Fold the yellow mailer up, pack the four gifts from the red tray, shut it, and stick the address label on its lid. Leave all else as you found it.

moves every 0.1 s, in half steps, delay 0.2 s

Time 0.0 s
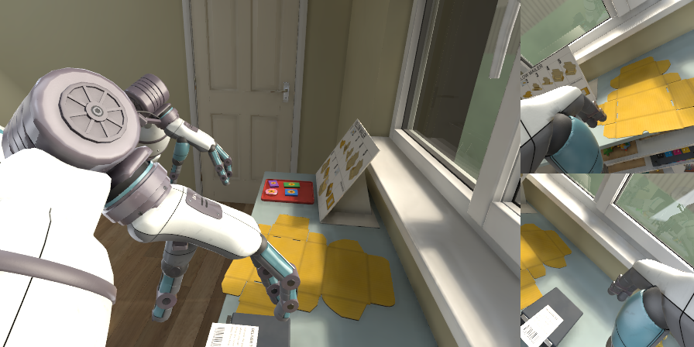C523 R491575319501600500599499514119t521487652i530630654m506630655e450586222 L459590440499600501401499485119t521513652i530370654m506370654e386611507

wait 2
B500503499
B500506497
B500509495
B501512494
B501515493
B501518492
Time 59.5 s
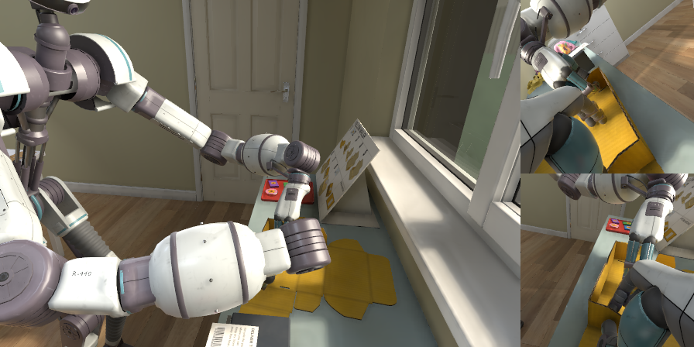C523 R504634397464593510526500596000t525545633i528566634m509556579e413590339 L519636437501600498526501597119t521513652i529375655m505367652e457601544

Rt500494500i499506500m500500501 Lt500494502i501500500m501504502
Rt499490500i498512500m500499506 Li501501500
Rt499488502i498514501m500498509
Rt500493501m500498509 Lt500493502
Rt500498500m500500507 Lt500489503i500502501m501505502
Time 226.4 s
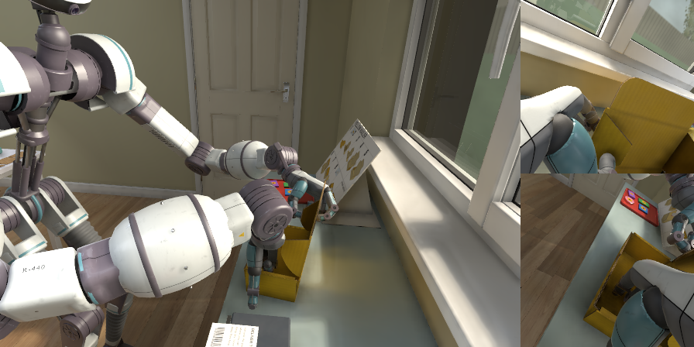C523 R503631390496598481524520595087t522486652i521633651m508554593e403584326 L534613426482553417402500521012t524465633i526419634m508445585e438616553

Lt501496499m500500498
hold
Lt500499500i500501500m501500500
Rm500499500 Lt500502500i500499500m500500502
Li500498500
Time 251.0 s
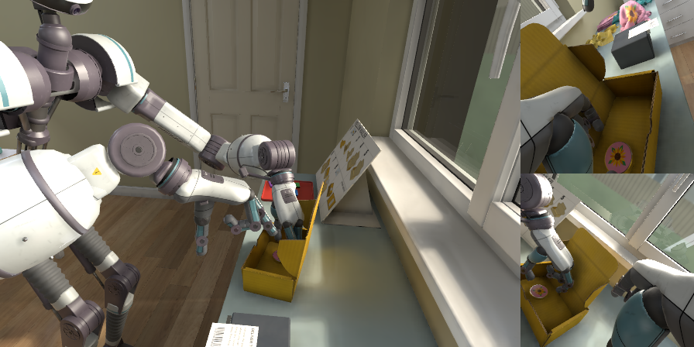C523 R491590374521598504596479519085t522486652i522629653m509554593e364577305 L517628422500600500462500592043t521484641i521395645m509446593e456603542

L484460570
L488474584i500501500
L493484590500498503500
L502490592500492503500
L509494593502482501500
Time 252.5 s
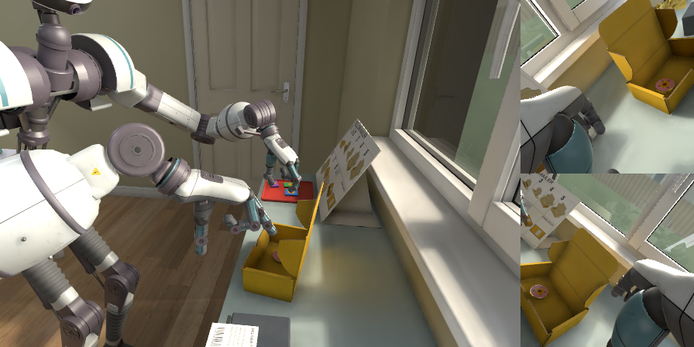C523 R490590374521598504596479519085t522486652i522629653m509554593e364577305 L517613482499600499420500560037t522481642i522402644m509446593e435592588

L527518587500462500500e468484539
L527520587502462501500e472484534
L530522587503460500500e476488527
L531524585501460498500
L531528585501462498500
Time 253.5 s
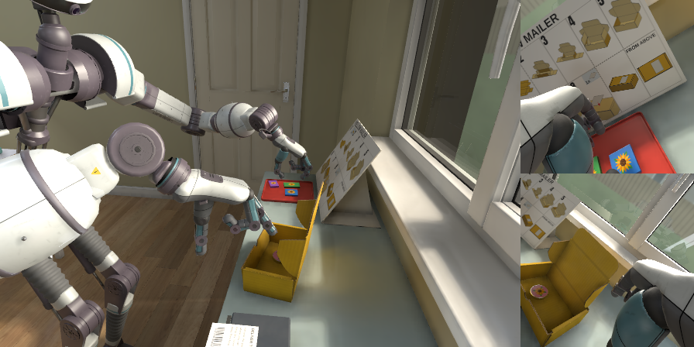C523 R490590375521598504596479519085t522486652i522629653m509554593e364577305 L530622522499600500400499502037t522481642i522402644m509446593e422588602

hold
hold
L500542503499504494500
L502580504499508492500
L499580504499508494500
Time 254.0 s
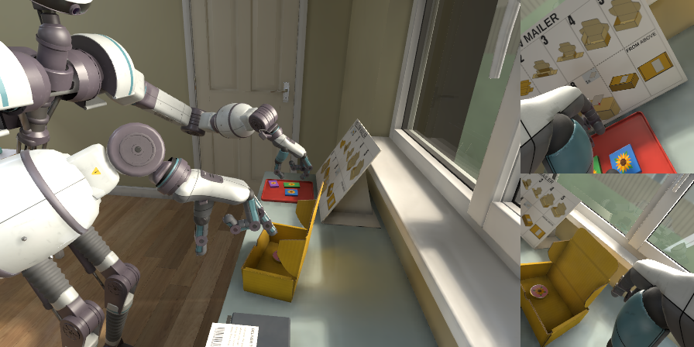C523 R490590374521598504596479519085t522486652i522629653m509554593e364577305 L530622522500600500400500502037t522481642i522402644m509446593e422588602

L500544503
L500528500
L498524499
L498516499
hold
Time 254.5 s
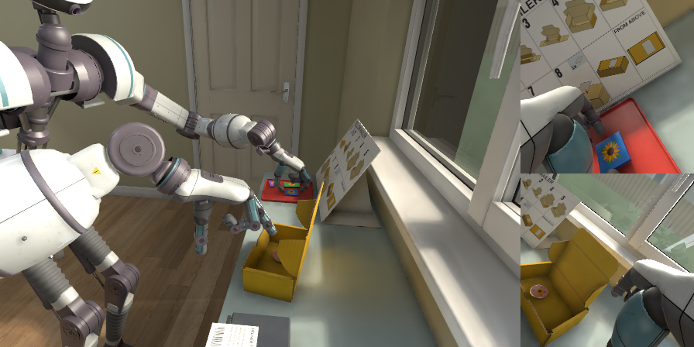C523 R490590374521598504596479519085t522486652i522629653m509554593e364577305 L530636522504600500400504506037t522481642i522402644m509446593e417592602

hold
Lt501501501
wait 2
L500506500t501502501
Lt502498497i501502497
L500508500t501497500i501504500
L501510498t501492499i501508499m500500497
L501510498t501487497i502512497m500501496
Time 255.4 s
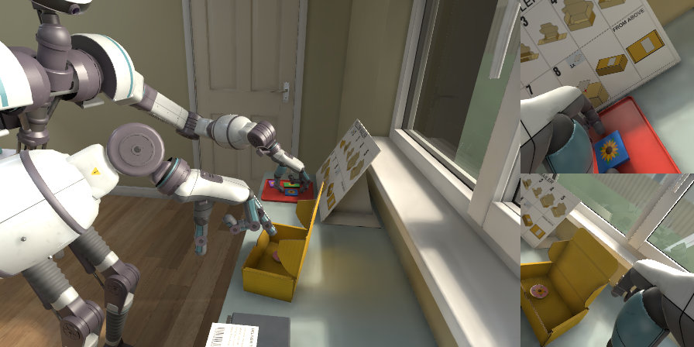C523 R490590374521598504596479519085t522486652i522629653m509554593e364577305 L530637522503600500400503506036t522481642i523403643m509446593e417592602

L500514500t501488497
L500512500t501491497i501507497m500500496
L500510500t501496500i500503500m500500496
Lt501499500i500500499m500500496
L500510500t500501500i499497500m500499498
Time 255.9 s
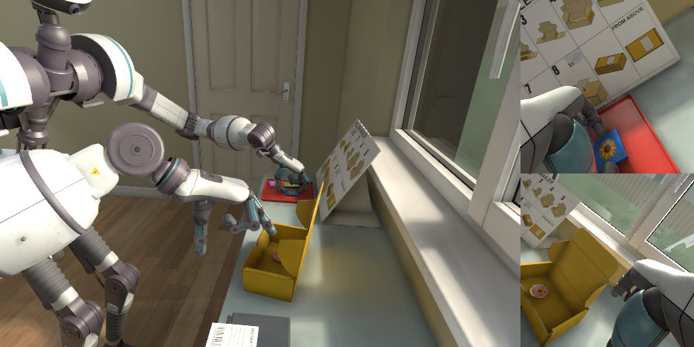C523 R490590374521598504596479519085t522486652i522629653m509554593e364577305 L530638522504600500400504506025t523474639i524411641m509446588e416593602

Lm500499500
L500510500t500500499i500500499m500500502
L500510500
L500510500m500500502
L500510500t501500500i500501499
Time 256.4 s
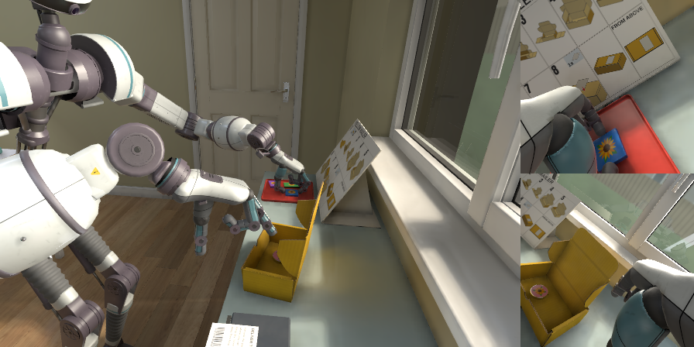C523 R490590374521598504596479519085t522486652i522629653m509554593e364577305 L530638522504600500400504506028t523475638i524408640m509445585e416593601

Lt501500500
Li500501499
Lt501499500
Li500501499
Lt501499500
hold
L500506500t501499500
L500504500i500502499
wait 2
Lt500499499
L500502500
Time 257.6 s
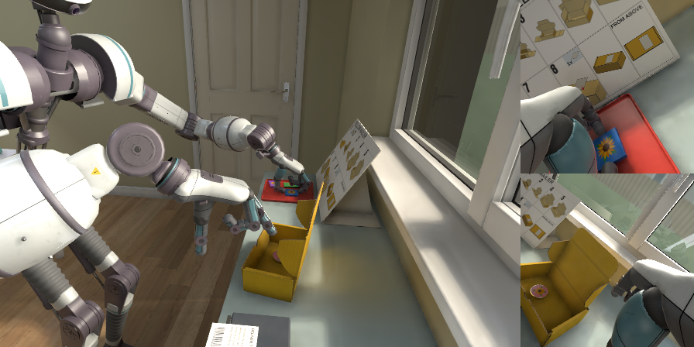C523 R490590374521598504596479519085t522486652i522629653m509554593e364577305 L530639522504600500400504506028t523475635i524409638m509445587e416593601

L500500500
L500496500t501498500
L500492500
L500486500
L500480500i500501499
L500472500t500499499
L500462500t500499499i500501499
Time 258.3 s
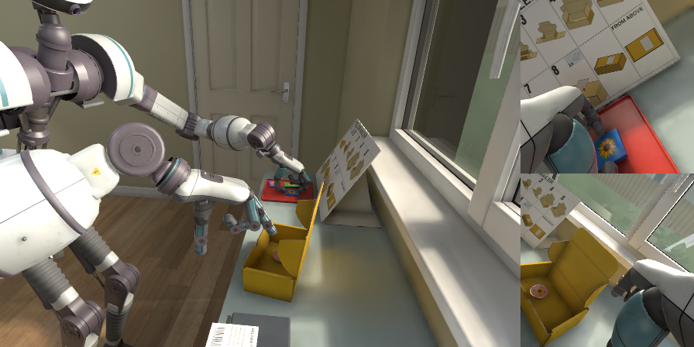C523 R490590374521598504596479519085t522486652i522629653m509554593e364577305 L530638522504600500400504506026t524474635i524410637m509445587e416593602

L500454500t500501498i500499498m500500506e511478509
L500466500t500498499i500502499
Lt500495499i501506499
R500502500 Lt500496500i500505500
Lt500497500i501505500
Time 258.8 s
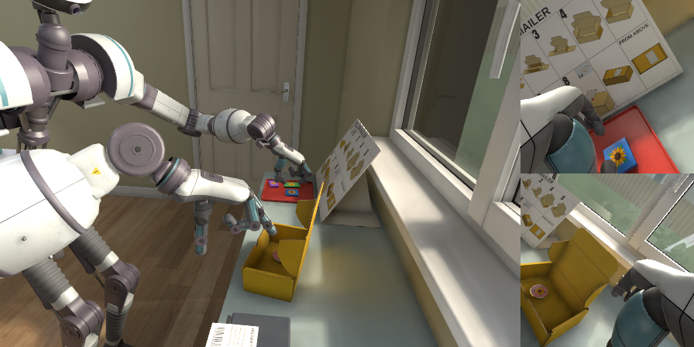C523 R490589374521598504596479519085t522486652i522629653m509554593e364577305 L530629522504600500400504506025t524473633i525410635m509446592e418589603

Lt500498500i500505500
Lt500498500i501505500
Lt500498500i501505500
Lt500497500i501505500
Lt500496500i500505500
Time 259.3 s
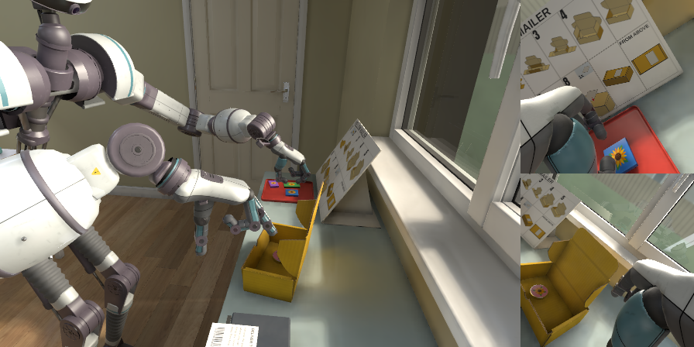C523 R490590374521598504596479519085t522486652i522629653m509554593e364577305 L530629522504600500400504506015t524468633i526419635m509446593e418589603

Lt500496500i500505500
Lt500496500i500505500
Lt500497500i501505500
Lt500497500i501505500
Lt500496500i501505500
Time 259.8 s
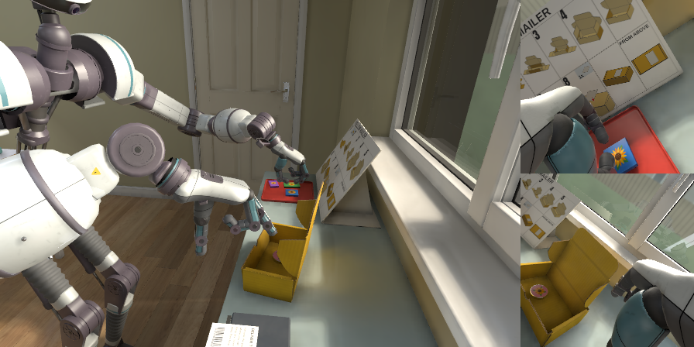C523 R490590374521598504596479519085t522486652i522629653m509554593e364577305 L530629522504600500400504506006t524463633i527427635m509446593e418589603

Lt500495500i500505500
Lt500495500
Lt500498500i499494500
Lt500503500i499490500
Lt500508500i499487500
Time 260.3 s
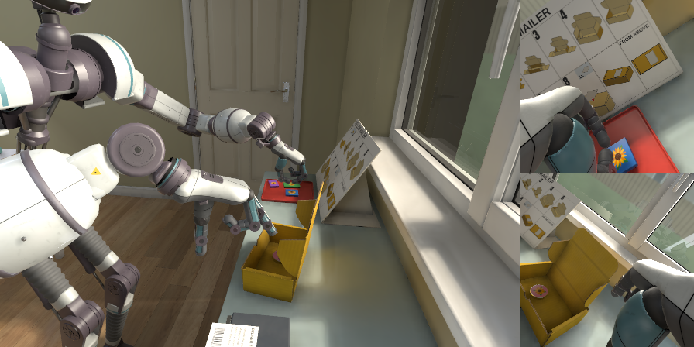C523 R490590374521598504596479519085t522486652i522629653m509554593e364577305 L530629522504600500400504506000t524457634i528434635m509446593e418589603

Lt500511501i499488500
Lt500512502i498489500
Lt500511501i498489500
Lt500510502i498489502
Lt497511506i498490507
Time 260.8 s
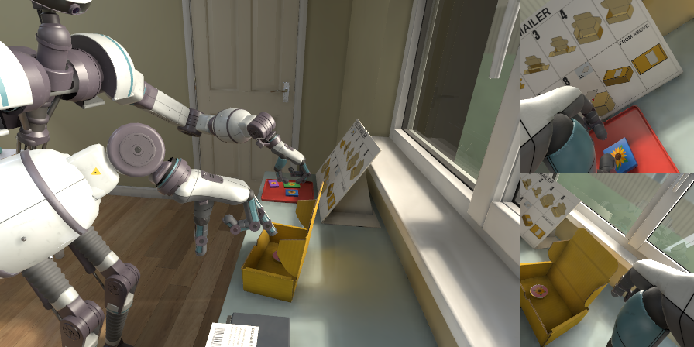C523 R490590374521598504596479519085t522486652i522629653m509554593e364577305 L530629522504600500400504506015t524467634i526417635m509445593e418589603

Lt497508507
Lt497505505i499496505
Li499498502
hold
hold
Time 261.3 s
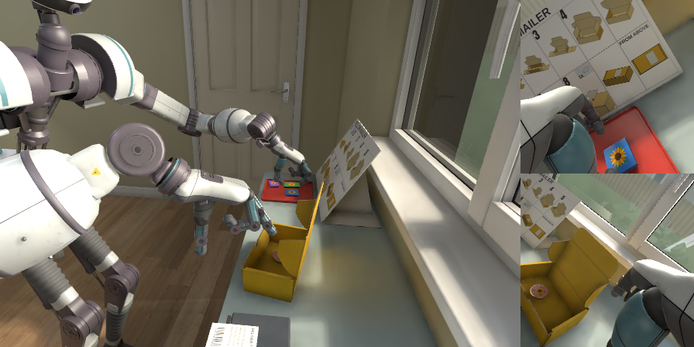C523 R490590374521598504596479519085t522486652i522629653m509554593e364577305 L530629522504600500400504506036t521481642i523403642m509445593e418589603

Lt502501500
hold
hold
L503514500
L506528499
L504534498
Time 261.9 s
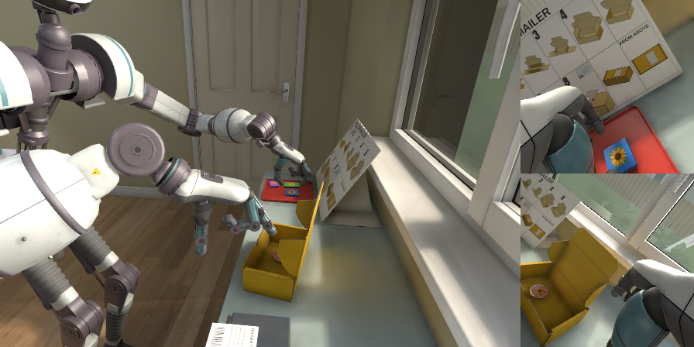C523 R490590374521598504596479519085t522486652i522629653m509554593e364577305 L530629522504600500400504506038t523482642i523402643m509445593e418589603

L503528500
L500526500
L500524500
hold
L500506500
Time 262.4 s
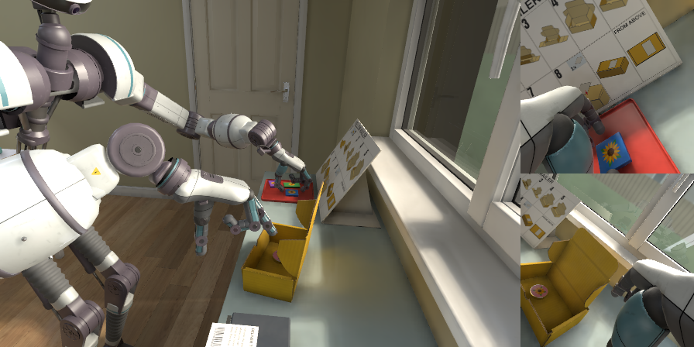C523 R490590374521598504596479519085t522486652i522629653m509554593e364577305 L531636522503600500400503506038t523482642i523402643m509445593e417592602

hold
Lt500500501
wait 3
Lt501498498i500501500
L500508500t501496499i501504499m500500499
L500510500t501492499i501508499m500500496
L500512500t501487498i502513497
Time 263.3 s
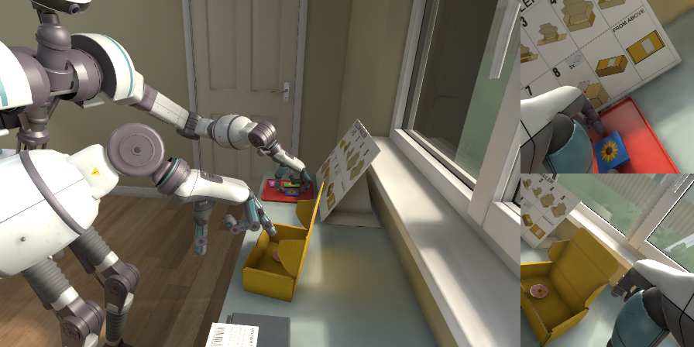C523 R490590374521598504596479519085t522486652i522629653m509554593e364577305 L531637522503600500400503506037t522481642i523402643m509445593e417592601

Lm500500496
L501512498t501490498i501509497m500500496
L503512500t501495500i501504499m500500496
Lt501498500i500501499m500500496
L500512500t501501500i500497500
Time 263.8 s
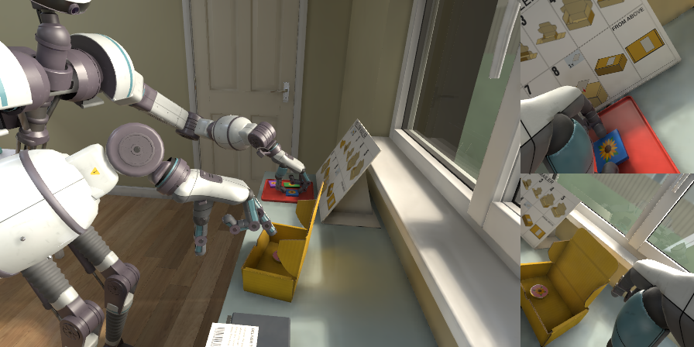C523 R490590374521598504596479519085t522486652i522629653m509554593e364577305 L530638522504600500400504506025t523474640i524411641m509445588e417593601

L500514500t500501500i499496500m500501500
L500514500t501500499i500498499m500500502
L500514500i500500498m500500503
L500514500
Lt501500499i500502498
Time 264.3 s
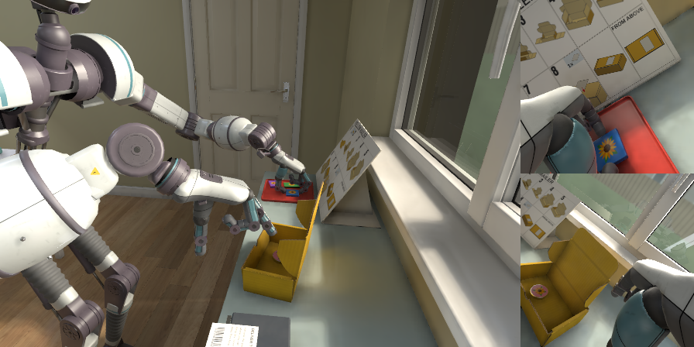C523 R490590374521598504596479519085t522486652i522629653m509554593e364577305 L531638522504600500400504506028t523475638i524408641m509446585e417593601

L502514501m500500501
L502514501
Lt501499500i500501499
hold
Li500501499
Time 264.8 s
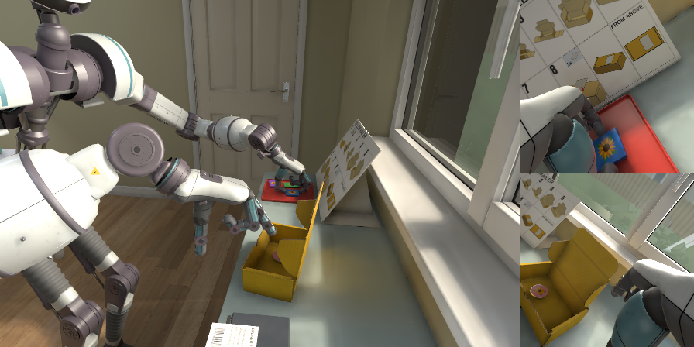C523 R490590374521598504596479519085t522486652i522629653m509554593e364577305 L531639522503600500400503506028t523476636i524409638m509446588e417593601

Lt501498500
L500510500
Li500501499
L500508500
L500506500i500502499
Lt501498500
L500504500
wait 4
L500502500
L500500500
L500496500
L500490500m500500499
L500484500
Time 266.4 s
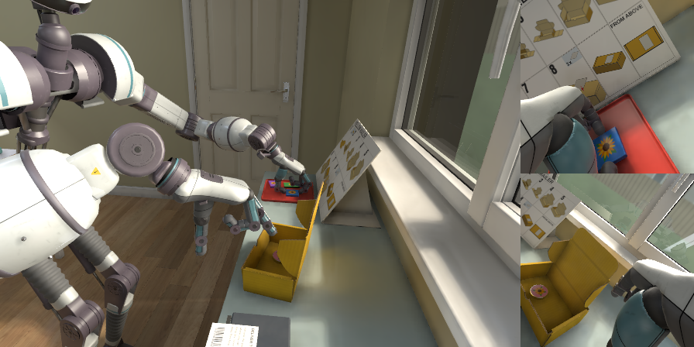C523 R490590374521598504596479519085t522486652i522629653m509554593e364577305 L531639522504600500400504506027t523475635i524409636m509446588e416593601

hold
L500496500t501495498i501505498m500500499
Lt501494498i501505498m500500498
Lt500498499i500503500m500500506
Lt500498500i501504501
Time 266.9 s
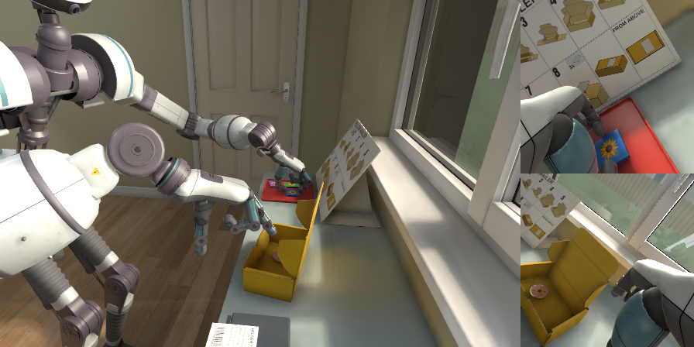C523 R490590374521598504596479519085t522486652i522629653m509554593e364577305 L531637522504600500400504506022t524471634i525413635m509446586e417593601

Li500504500
Lt500497500i501505500
Lt500497500i501505500
Lt500496500i501505500
Li500505500
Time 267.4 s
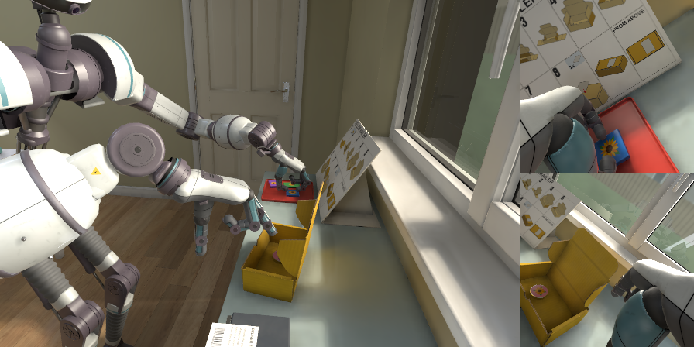C523 R490590374521598504596479519085t522486652i522629653m509554593e364577305 L531637522504600500400504506014t525467633i526419635m509446592e417593601

Lt499497500i500505500
Lt499497500i500505500
Lt500497500i501505500
Lt500497500i500505500
Lt500496500i500505500
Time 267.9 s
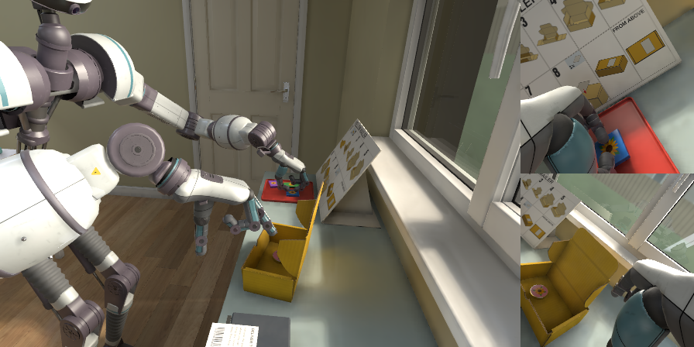C523 R490590374521598504596479519085t522486652i522629653m509554593e364577305 L531637522504600500400504506006t524462634i527427635m509446592e417593601

Lt500495500i500505500
Lt500495500i500504500
L500496500t500495500i500503500
L500468500t500495500
L500438500t500495500i500501500
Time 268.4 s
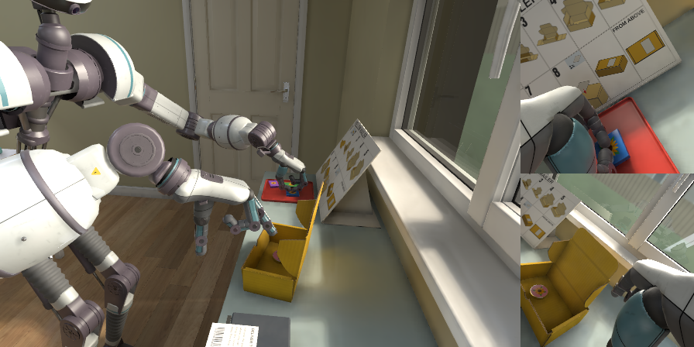C523 R490590374521598504596479519085t522486652i522629653m509554593e364577305 L531637522504600500400504506000t524456634i528434636m509446592e417593601

L500444500t500495500
L500476500t500499499i500502499
Lt501496497i501504497m500500498
L502500501t501494496i501507496m500501496
Lt501493496i501507496
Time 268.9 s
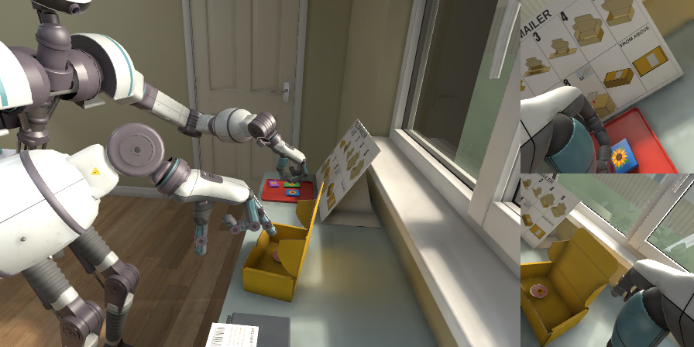C523 R490590374521598504596479519085t522486652i522629653m509554593e364577305 L531628522504600500400504506000t524452634i528435636m509446592e419590602

Li501506497m500500496
Lm500500496
Lt501498502i500502501m500501501
Lt501511514i497480518m499499523
Lt498537521i499456522m497478553
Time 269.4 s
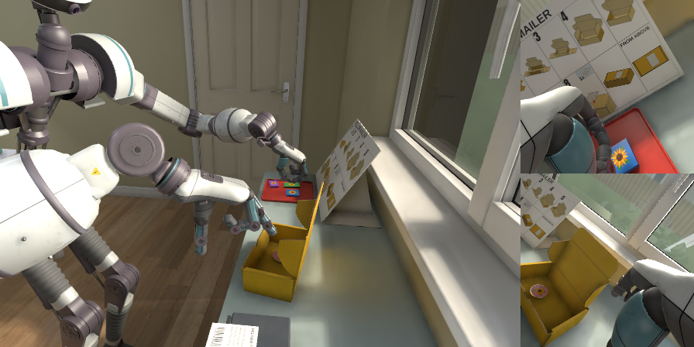C523 R490590374521598504596479519085t522486652i522629653m509554593e364577305 L531628522504600500400504506000t524451633i528436635m509446586e419590602

Lt497551517i501443514m496440561
Lt498549505i504459502m498427542
Lt500528499i504480498m500445516
Lt500513498i502492498m501477502
Lt499506498i501495498m500492499
